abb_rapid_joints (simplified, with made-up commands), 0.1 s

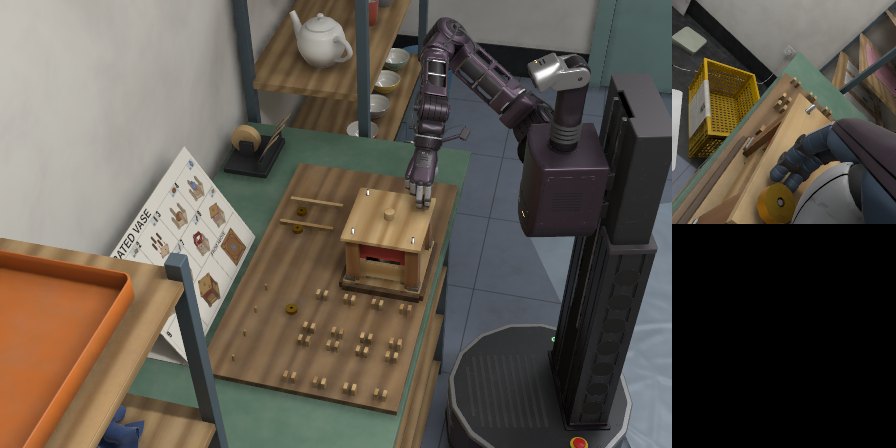R joints 127 36 -103 126 110 -46 17, 351 30 188, 1 -1 -100, 29 96 -1, 33, tips 12 17 104, 20 62 105, 5 62 106, -9 34 55, -18 32 50. Torso joints 546. Base. Camera 491 1536 1468, 3 -74 -67, -100 -1 -4
MoveAbsJ [127.5,35.5,-102.8,126.4,109.9,-45.8,16.6], v10, fine, tool0;
g_MoveTo 32.8;
Set_thumb [12.3,16.6,104.5];
Set_index [20.3,61.8,105.2];
Set_middle [5.4,62.3,105.6];
Set_ring [-8.5,34.0,55.1];
Set_little [-18.4,32.3,49.8];
Set_torso [545.8];
Set_base [0.0,0.0,0.0];

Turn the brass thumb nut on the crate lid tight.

MoveAbsJ [114.0,34.6,-91.6,116.1,126.1,-57.7,-22.5], v600, fine, tool0;
g_MoveTo 33.1;
Set_thumb [12.4,16.5,104.5];
Set_index [20.3,61.6,105.2];
Set_ring [-8.6,34.1,55.2];
Set_little [-18.1,32.3,49.8];
Set_base [0.0,0.1,0.0];
